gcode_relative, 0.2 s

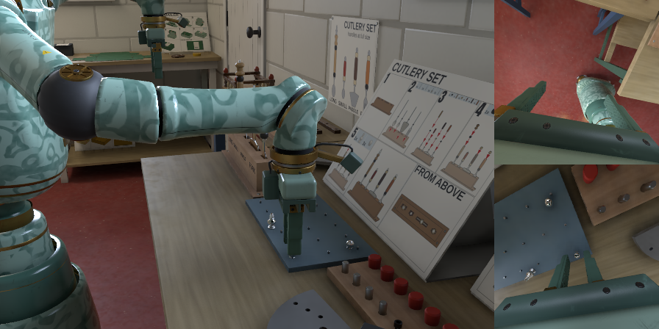R 525 -485 37, 0 0 -100, -17 -99 0, 27. L 387 317 190, 0 0 -100, 0 -100 0, 110. Base. Camera 295 -1134 402, 22 92 -33, 97 -24 -1

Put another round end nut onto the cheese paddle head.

T1 G91 G1 X0.3 Y-0.1 Z-4.9
